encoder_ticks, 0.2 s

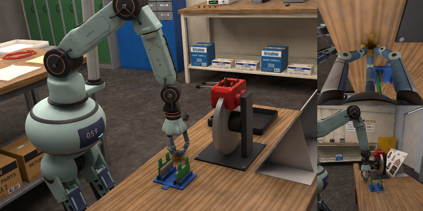R joints -15 46 115 -10 13 55, 403 115 30, 1 -1 -100, 87 -50 1, 10, tips 0 -15 147, 14 8 147, -7 4 143. Torso joints 300. Base. Camera 1156 -986 749, -56 75 -36, 82 56 -10
1873,2572,3354,1929,2200,2676,10,0,-15,147,14,8,147,-7,4,143,300,0,0,2048

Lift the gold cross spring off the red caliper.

1873,2575,3354,1927,2196,2679,0,0,-13,146,12,6,146,-9,5,144,300,0,0,2048
